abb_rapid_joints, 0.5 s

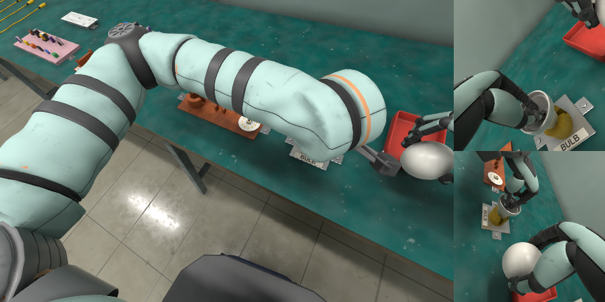R joints 109 95 -81 142 -114 59 -156, 432 -172 118, 0 0 -100, 77 63 0, 50, tips 13 10 105, 17 73 107, 3 71 105. L joints 98 34 -69 121 89 -124 138, 475 -33 74, 9 -1 -100, -99 13 -9, 0, tips 13 -33 105, 13 -47 106, 5 -38 54. Torso joints 126. Base. Camera 215 28 411, 43 26 -87, 34 -93 -11
T_ROB_R: MoveAbsJ [109.2,95.2,-81.0,142.2,-113.8,59.2,-155.6], vmax, fine, tool0;
T_ROB_R: g_MoveTo 49.9;
T_ROB_R: Set_thumb [12.9,9.7,104.8];
T_ROB_R: Set_index [17.0,73.2,107.2];
T_ROB_R: Set_middle [3.4,71.3,105.1];
T_ROB_L: MoveAbsJ [98.2,33.9,-68.6,121.3,89.0,-124.2,137.7], vmax, fine, tool0;
T_ROB_L: g_MoveTo 0.0;
T_ROB_L: Set_thumb [12.6,-33.1,104.7];
T_ROB_L: Set_index [13.5,-47.4,105.8];
T_ROB_L: Set_middle [5.3,-37.7,53.8];
Set_torso [126.4];
Set_base [0.0,0.0,0.0];

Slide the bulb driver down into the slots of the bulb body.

T_ROB_R: g_MoveTo 34.9;
T_ROB_R: Set_thumb [12.0,24.0,102.9];
T_ROB_R: Set_index [16.6,71.5,107.4];
T_ROB_R: Set_middle [3.6,59.1,102.5];
T_ROB_L: MoveAbsJ [98.3,33.9,-68.6,121.3,89.1,-124.2,137.7], vmax, fine, tool0;
T_ROB_L: g_MoveTo 2.7;
T_ROB_L: Set_thumb [12.6,-28.5,104.7];
T_ROB_L: Set_index [12.7,-51.0,105.7];
T_ROB_L: Set_middle [5.3,-36.7,56.8];
Set_base [0.1,0.0,0.0];
